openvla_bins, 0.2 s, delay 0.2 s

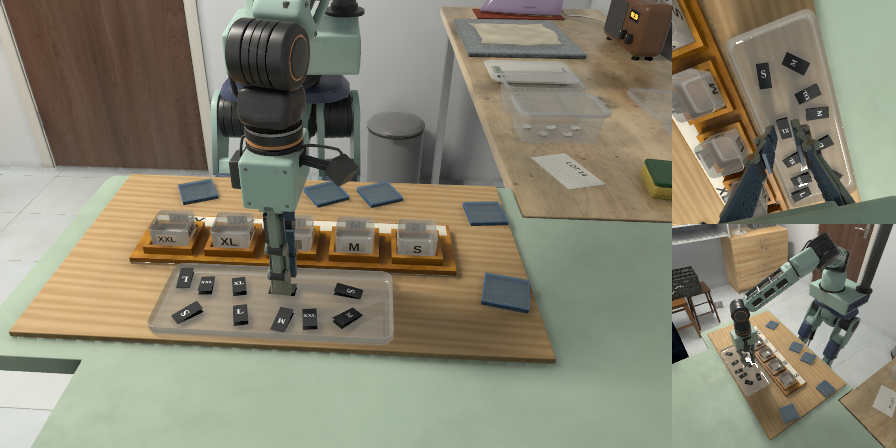R -67 61 705, 0 83 56, -13 56 -82, 25. Base. Camera 492, 0 -83 -56

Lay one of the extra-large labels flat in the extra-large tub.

128 128 129 128 128 128 47 128 128 128
